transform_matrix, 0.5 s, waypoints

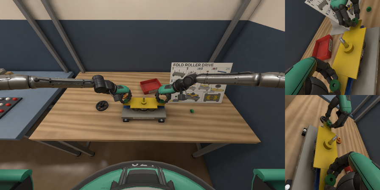R 463 -125 130, 0 -1 -100, 42 91 -1, 20, tips 16 30 124, 25 65 125, 6 64 125, -10 42 56, -22 42 51. L 466 107 131, 0 1 -100, -70 71 1, 20, tips 15 -29 124, 24 -65 125, 6 -64 125, -10 -42 56, -22 -41 51. Base. Head 0 47. Camera 90 -1 607, 66 0 -75, 0 -100 0
right matrix: -0.909 0.417 0.001 0.463 0.417 0.909 -0.011 -0.125 -0.006 -0.009 -1.000 0.130; gripper: 0.020; thumb: 0.016 0.030 0.124; index: 0.025 0.065 0.125; middle: 0.006 0.064 0.125; ring: -0.010 0.042 0.056; little: -0.022 0.042 0.051
left matrix: -0.712 -0.702 -0.001 0.466 -0.702 0.712 0.009 0.107 -0.006 0.007 -1.000 0.131; gripper: 0.020; thumb: 0.015 -0.029 0.124; index: 0.024 -0.065 0.125; middle: 0.006 -0.064 0.125; ring: -0.010 -0.042 0.056; little: -0.022 -0.041 0.051
base: 0.000 0.000 0.000
head: 0.001 0.821

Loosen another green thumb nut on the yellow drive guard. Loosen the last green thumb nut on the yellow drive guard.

right matrix: -0.912 -0.411 -0.001 0.462 -0.411 0.912 -0.012 -0.125 0.006 -0.010 -1.000 0.129; gripper: 0.005; thumb: 0.015 0.044 0.119; index: 0.023 0.057 0.123; middle: 0.006 0.057 0.122; ring: -0.010 0.043 0.056; little: -0.021 0.041 0.051
left matrix: 0.074 -0.997 -0.002 0.466 -0.997 -0.074 0.010 0.106 -0.011 0.001 -1.000 0.130; gripper: 0.005; thumb: 0.016 -0.044 0.119; index: 0.023 -0.057 0.123; middle: 0.006 -0.055 0.121; ring: -0.010 -0.043 0.056
head: 0.001 0.819
